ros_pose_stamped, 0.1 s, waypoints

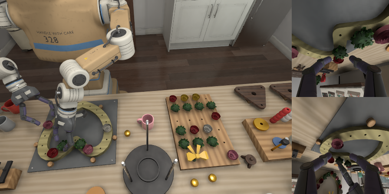R 470 -58 96, 44 36 -83, -63 78 0, 46, tips 0 -31 146, 0 32 146. L 582 32 76, 40 -39 -83, 70 71 0, 46, tips 0 32 146, 0 -31 146. Base. Camera 832 355 655, -62 4 -79, 8 100 -1
right_pose: {position: {x: 0.4695, y: -0.0583, z: 0.0963}, orientation: {x: -0.320, y: 0.901, z: 0.099, w: 0.277}}
right_gripper: {position: 0.0464}
right_thumb: {thumb_x: 0.0000, thumb_y: -0.0312, thumb_z: 0.1459}
right_index: {index_x: 0.0000, index_y: 0.0317, index_z: 0.1461}
left_pose: {position: {x: 0.5820, y: 0.0323, z: 0.0755}, orientation: {x: 0.363, y: 0.884, z: -0.112, w: 0.272}}
left_gripper: {position: 0.0463}
left_thumb: {thumb_x: 0.0000, thumb_y: 0.0315, thumb_z: 0.1457}
left_index: {index_x: 0.0000, index_y: -0.0314, index_z: 0.1462}
base: {forward: 0.0000, left: 0.0000, turn_left: 0.000}

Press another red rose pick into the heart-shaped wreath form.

right_pose: {position: {x: 0.4421, y: -0.0260, z: 0.1163}, orientation: {x: -0.377, y: 0.878, z: 0.117, w: 0.270}}
right_gripper: {position: 0.0473}
right_thumb: {thumb_x: 0.0000, thumb_y: -0.0315, thumb_z: 0.1460}
right_index: {index_x: 0.0000, index_y: 0.0319, index_z: 0.1462}
left_pose: {position: {x: 0.5728, y: 0.0431, z: 0.1055}, orientation: {x: 0.363, y: 0.884, z: -0.112, w: 0.271}}
left_gripper: {position: 0.0468}
left_thumb: {thumb_x: 0.0000, thumb_y: 0.0318, thumb_z: 0.1453}
left_index: {index_x: 0.0000, index_y: -0.0320, index_z: 0.1462}
base: {forward: 0.0000, left: -0.0006, turn_left: 0.000}
